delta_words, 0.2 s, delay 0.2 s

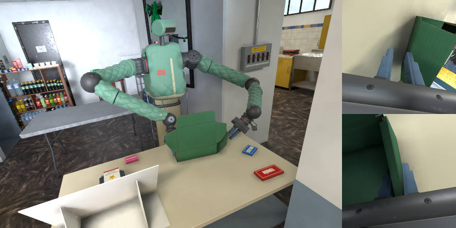R -37 656 918, 9 89 -45, -98 0 -20, 14. L 310 614 994, -72 67 -15, -66 -74 -14, 22. Base. Camera 676, -4 39 92, 100 10 0

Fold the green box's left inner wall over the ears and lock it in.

R down 7 tipnear 1 close 1 L left 6 down 3 near 2 tipleft 1 open 6 B500500500
